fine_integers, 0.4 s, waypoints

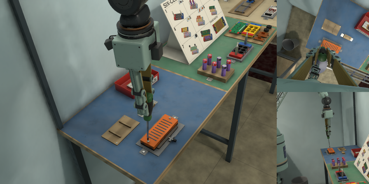R 603 113 200, -2 -1 -100, 28 -96 1, 30. Base. Camera 186 601 771, 52 -58 -63, -78 -61 -8
60333,11327,20004,30973,4484,-329,3003,0,0,0

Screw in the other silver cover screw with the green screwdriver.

60450,11055,19981,27591,14632,-438,0,1,-1,2
